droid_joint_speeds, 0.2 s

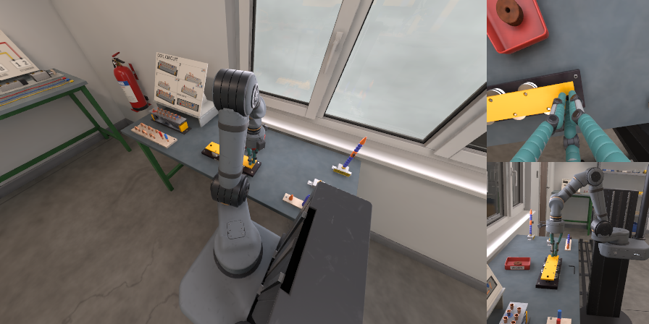R joints 50 27 9 127 -13 51 147, 223 -382 54, 0 -1 -100, -84 -54 0, 9. Torso joints 628. Base. Head -59 49. Camera -20 102 669, 34 -56 -75, -86 -51 0

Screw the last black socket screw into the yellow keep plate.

[0.00, 0.00, 0.00, 0.00, 0.00, 0.01, -0.01, 0.81, 0.000, 0.000, 0.000, 0.00, 0.00, 0.00]
